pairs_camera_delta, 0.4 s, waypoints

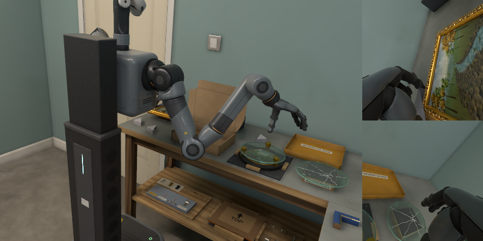R 404 26 1110, 14 91 38, 99 -17 4, 96, tips 17 -13 122, 29 106 123, 6 107 125, -18 107 121. L -112 -91 1777, -16 71 69, -94 10 -32, 49, tips 16 -2 123, 28 -90 125, 6 -44 71, -13 -41 63. Base. Camera 622, 7 -93 -36

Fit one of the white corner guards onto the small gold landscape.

R: position x=+0 y=+0 z=+0 rotation rx=+0.0 ry=-0.5 rz=-0.1 | L: position x=+0 y=+3 z=-1 rotation rx=+0.1 ry=-0.9 rz=-0.3 grip=-3 thumb thumb_x=+0 thumb_y=-2 thumb_z=+1 index index_x=+0 index_y=+1 index_z=+0 middle middle_x=+0 middle_y=+0 middle_z=+0 ring ring_x=+0 ring_y=+1 ring_z=+1 | base forward=+0 left=+0 turn_left=+0.0
